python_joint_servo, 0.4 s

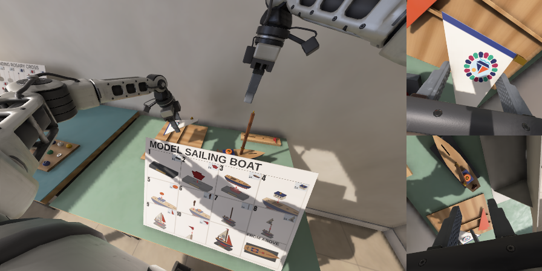R joints 108 -1 -95 46 -61 102 -40, 497 21 1161, -19 11 -97, -98 -1 20, 40. L joints 83 50 -95 71 -81 67 -49, 554 306 938, 13 -22 -97, 92 38 4, 67. Torso joints 467. Base. Head 19 44. Camera 118 27 1345, 68 24 -69, 33 -94 0
right.servo_j([1.890, -0.013, -1.650, 0.809, -1.059, 1.779, -0.694])
right.gripper.move(0.040)
left.servo_j([1.457, 0.869, -1.663, 1.243, -1.419, 1.174, -0.854])
left.gripper.move(0.067)
torso.move(0.467)
base.move(0.000, 0.000, 0.000)
head.move(0.335, 0.761)

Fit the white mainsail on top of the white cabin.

right.servo_j([1.861, -0.015, -1.565, 0.693, -0.897, 1.727, -0.277])
left.servo_j([1.550, 1.085, -1.565, 1.630, -1.314, 1.061, -0.683])
left.gripper.move(0.057)
head.move(0.333, 0.761)
